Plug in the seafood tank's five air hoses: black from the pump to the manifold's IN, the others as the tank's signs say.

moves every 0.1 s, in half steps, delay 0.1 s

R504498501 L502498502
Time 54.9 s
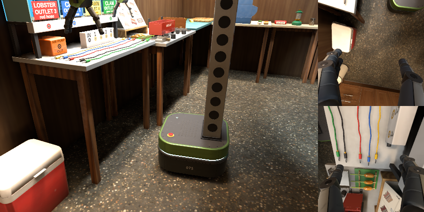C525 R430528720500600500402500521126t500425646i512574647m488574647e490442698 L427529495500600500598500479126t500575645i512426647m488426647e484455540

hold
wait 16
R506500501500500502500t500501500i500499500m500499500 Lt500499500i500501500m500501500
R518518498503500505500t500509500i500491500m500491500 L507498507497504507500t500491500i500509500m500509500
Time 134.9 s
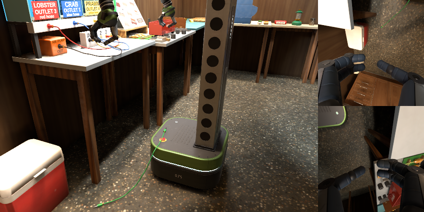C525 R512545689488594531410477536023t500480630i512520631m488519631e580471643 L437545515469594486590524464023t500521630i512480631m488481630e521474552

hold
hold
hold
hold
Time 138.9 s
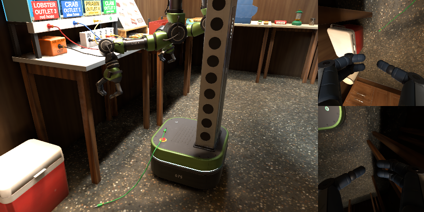C525 R513610689488594531410476536023t500480630i512520631m488519631e580535643 L438610514469594486590524464023t500521630i512480631m488481630e521538552

R500550500e500552500 L500550500e500552500
R500552500e500552500 L501552502e500552500
R500552500e500552500 L501552502e500552500
R502550499e500552500 L502550499e500552500
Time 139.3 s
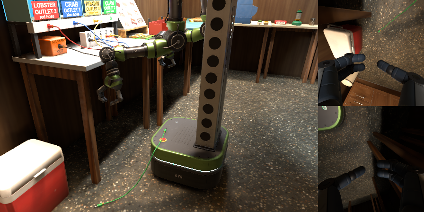C525 R513619689488594531410476536023t500480630i512520631m488519631e580544643 L438619514469594486590524464023t500521630i512480631m488481630e521547552

R503550501e500552500 L502550499e500552500
R503550501e500552500 L502550499e500552500
R500552500e500552500 L500550500e500552500
R500552500e500552500 L500552500e500552500
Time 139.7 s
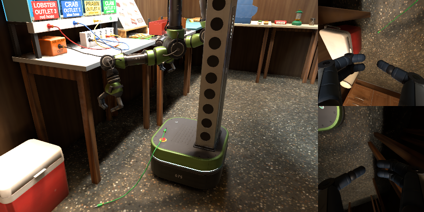C525 R513629689488594531410476536023t500480630i512520631m488519631e580553643 L438628514469594486590524464023t500521630i512480631m488481630e521556552

R500552500e500552500 L500550500e500552500
R502550499e500552500 L502550499e500552500
R502546499e502552499 L502546499e503552501
R502540499e502552499 L503540501e503552501
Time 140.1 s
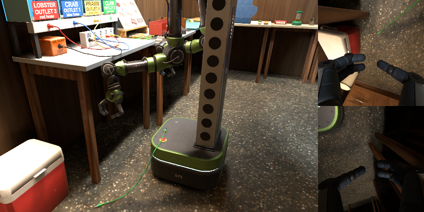C525 R513638689488594531410476536023t500480630i512520631m488519631e580563643 L438638514469594486590524464023t500521630i512480631m488481630e521566552

R500532500e502542499 L501532502e503544501
R500524500e500530500 L500524500e500530500
R502516499e500518500 L500514500e500518500
L502508499
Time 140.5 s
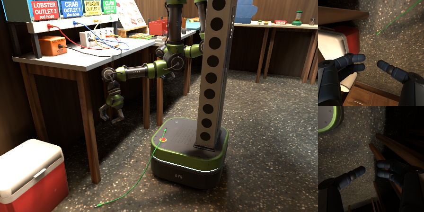C525 R513644689488594531410476536023t500480630i512520631m488519631e581570643 L438644514469594486590524464023t500521630i512480631m488481630e522574552

hold
hold
hold
R501504502 L500504500
R501514502e498514501 L500514500e500514500
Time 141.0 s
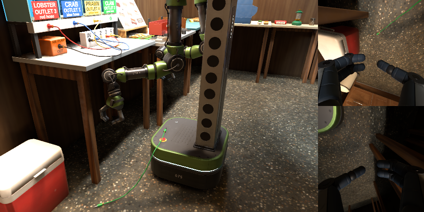C525 R513645689488594531410476536023t500480630i512520631m488519631e581571642 L439645514469594486590524464023t500521630i512480631m488481630e522575552

R500530500e500530500 L500528500e500530500
R502546499e500546500 L500544500e500546500
R502560499e498552501 L500558500e500552500
R502564499e498554501 L502564499e497552499
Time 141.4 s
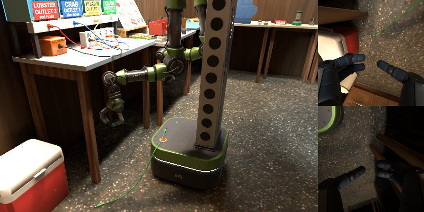C525 R513650689488594531410476536023t500480630i512520631m488519631e581576643 L438649514469594486590524464023t500521630i512480631m488481630e522579552

R500558500e498552501 L502558499e500552500
R500552500e500552500 L502552499e500550500
R500550500e500552500 L500550500e500550500
R500550500e500550500 L500550500e500550500
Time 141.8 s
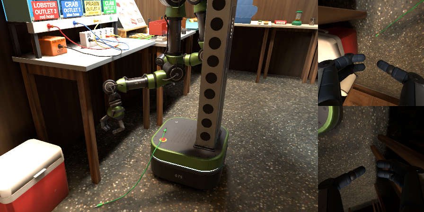C525 R513660689488594531410476536023t500480630i512520631m488519631e580585643 L438660514469594486590524464023t500521630i512480631m488481630e521588552

R500548500e500550500 L500548500e500550500
R500548500e500550500 L500548500e500550500
R500548500e500550500 L502548499e500550500
R500544500e502550499 L503542501e503550501
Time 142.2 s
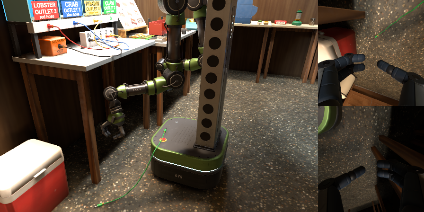C525 R513669689488594531410476536023t500480630i512520631m488519631e580594643 L438669514469594486590524464023t500521630i512480630m488481630e521597552

R500530500e502542499 L503530501e503544501
hold
R503504501 L500504500
hold
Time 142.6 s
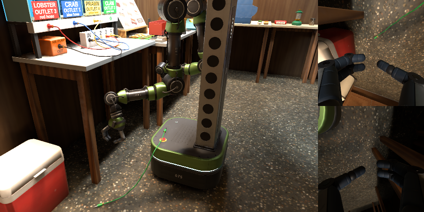C525 R513675689487594531410476536023t500480630i512520631m488519631e581601643 L439675514469594486590524464023t500521630i512480631m488481630e522604552

hold
hold
R501502470500498500500
R503504437
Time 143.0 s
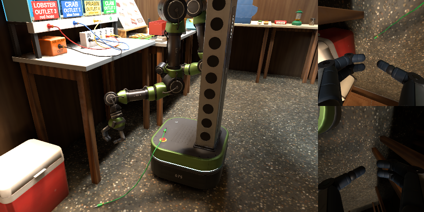C525 R513675689488594531410476536023t500480630i512520631m488519631e581601642 L439675514469594486590524464023t500521630i512480631m488481630e522604552

R502506402
R504506385502500499500
R503508376502498499500
R506510373499496498500
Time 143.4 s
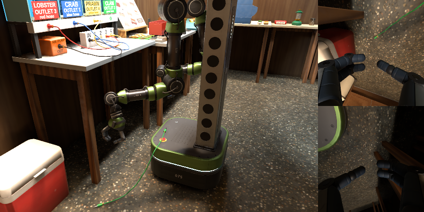C525 R513676672488594532409476535023t500480630i512520631m488519631e586600648 L439675514469594486590524464023t500521630i512480631m488481630e522604552

R506514373493492498500
R504514374490490495500
R504516374489490494500
R502520374492492490500
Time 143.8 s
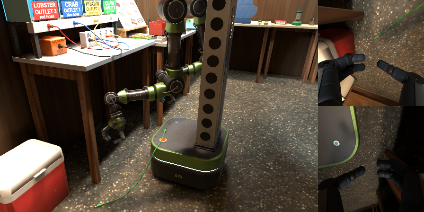C525 R513678650488595530407478531023t500480630i512520631m488519631e586600659 L439675514469594486590524464023t500521630i512480631m488481630e522604552

R502524374492492490500
R502528374494494491500
R503532376495494493500
R504538378496494495500
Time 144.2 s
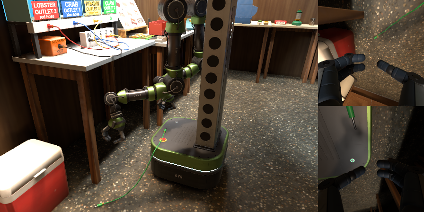C525 R514682628492596527405484527023t500480630i512520631m488519631e574603662 L439675514469594486590524464023t500521630i512480631m488481630e522604552

R503548383494494496500
R502560390494494496500
R503568409494496496500
R501572431496496495500
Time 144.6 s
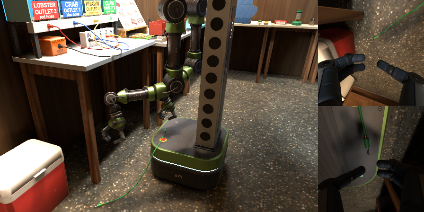C525 R514691608493597525404487524023t500480630i512520631m488519631e561604655 L439675514469594486590524464023t500521630i512480631m488481630e522604552

R500564457
R499552477497498497500
R501530491
R501514497
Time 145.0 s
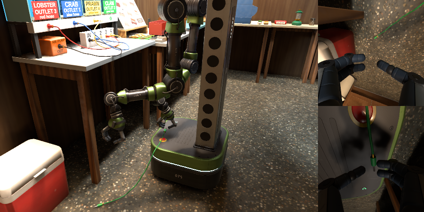C525 R514702600495597524403489522023t500480630i512520631m488519631e552604646 L438675514469594486590524464023t500521630i512480631m488481630e522604552

hold
R500500500498498501500
hold
hold
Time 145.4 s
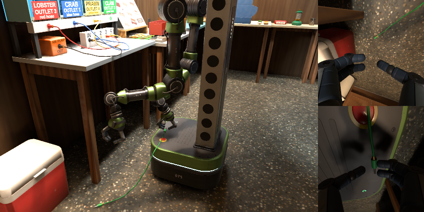C525 R514703600495597523403490522023t500480630i512520631m488519631e551604645 L439675514469594486590524464023t500521630i512480631m488481630e522604552

R495506510487500499500
R489514521474500495500
R488522524467500494500
R490526517470498495500
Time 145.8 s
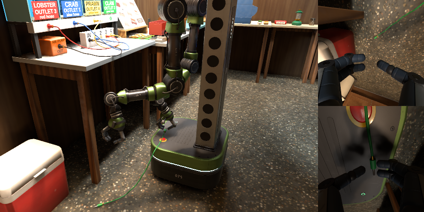C525 R513704602496599516403492522023t500480630i512520631m488519631e552604647 L439675514469594486590524464023t500521630i512480631m488481630e522604552

R495526510480498497500
R500524504
hold
R500508500
